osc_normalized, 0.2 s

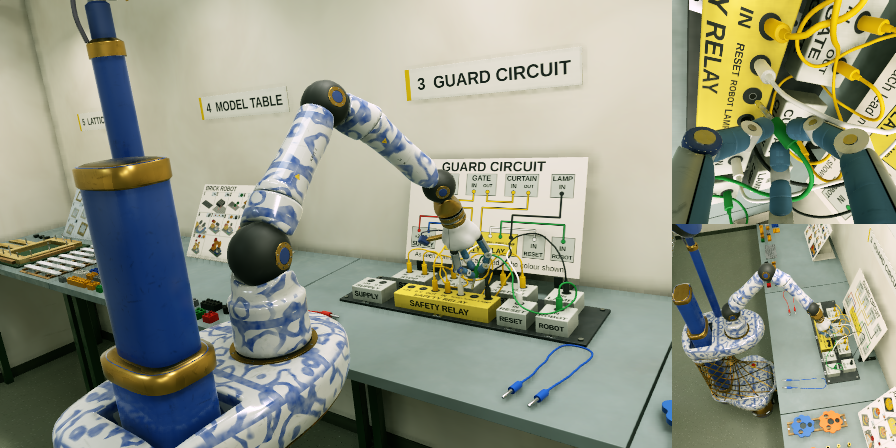R 631 -117 858, 42 -9 -90, 89 -18 43, 14, tips 0 -19 146, 12 4 146, -13 3 146. Base. Camera -554 -710 1322, 74 63 -24, 63 -77 -12

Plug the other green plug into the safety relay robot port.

[-0.001, -0.017, -0.060, 0.000, 0.000, 0.000, 1.00, 0.000, 0.000, 0.000, 0.000, 0.000, 0.000, 0.000, 0.000, 0.000, 0.000, 0.000, 0.000]
